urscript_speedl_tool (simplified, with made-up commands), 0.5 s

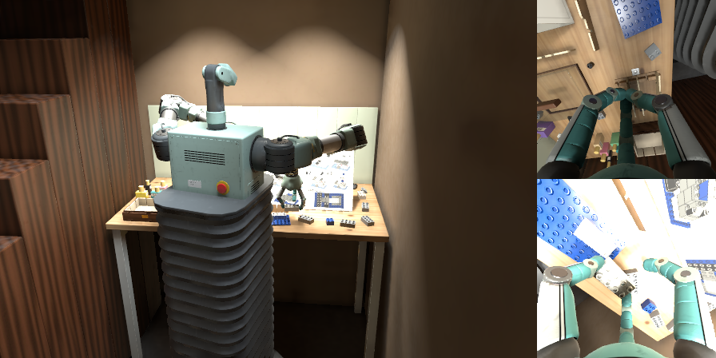R 100 731 1685, 5 98 18, 96 -10 27, 66, tips 0 -43 147, 31 17 146, -38 22 147. L -173 641 1733, 0 100 0, 18 0 -98, 0, tips 0 6 146, 7 -5 147, -7 -5 146. Base. Camera 810, 0 34 94, 100 1 0

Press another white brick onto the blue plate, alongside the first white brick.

right: speedl(in_tool([0.008, -0.073, 0.028, 0.02, 0.02, -0.11]), a=5)
right: rq_move(165)
right: set_thumb([0.000, 0.000, 0.000])
right: set_index([0.000, 0.000, 0.000])
right: set_middle([0.000, 0.000, 0.000])
left: speedl(in_tool([-0.002, -0.001, 0.000, 0.00, 0.00, 0.00]), a=5)
left: rq_move(255)
left: set_thumb([0.000, 0.000, 0.000])
left: set_index([0.000, 0.000, 0.000])
left: set_middle([0.000, 0.000, 0.000])
set_base([0.000, 0.000, 0.000])
